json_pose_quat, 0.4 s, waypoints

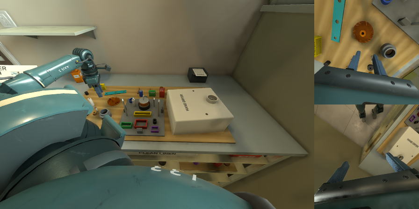R 391 -141 434, 0 0 -100, 0 100 0, 110. L 238 635 116, 0 0 -100, -49 -87 0, 36. Base. Head 42 43. Camera 91 56 486, 54 49 -68, 67 -74 0
{"right": {"position": [0.391, -0.141, 0.434], "rotation": [0.000, 0.000, 1.000, 0.001], "gripper": 0.110}, "left": {"position": [0.238, 0.635, 0.116], "rotation": [0.002, -0.967, 0.255, -0.001], "gripper": 0.036}, "base": [0.000, 0.000, 0.000], "head": [0.731, 0.750]}

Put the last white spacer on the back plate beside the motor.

{"right": {"position": [0.392, -0.142, 0.434]}, "left": {"position": [0.181, 0.710, 0.092], "rotation": [0.004, -0.967, 0.254, 0.001]}, "head": [0.730, 0.749]}
